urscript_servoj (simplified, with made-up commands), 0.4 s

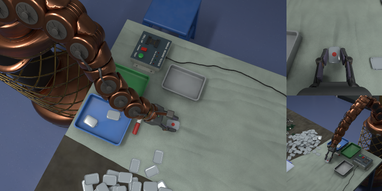R joints 41 20 -28 22 -31 -11 -133, 756 -99 27, 72 12 -68, 17 -99 0, 37. Torso joints 587. Camera 722 -302 910, -13 28 -95, 92 40 -1
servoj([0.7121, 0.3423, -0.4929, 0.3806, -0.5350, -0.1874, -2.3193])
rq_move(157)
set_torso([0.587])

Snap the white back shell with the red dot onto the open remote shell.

servoj([0.7129, 0.3426, -0.4918, 0.3801, -0.5382, -0.1870, -2.3190])
rq_move(117)
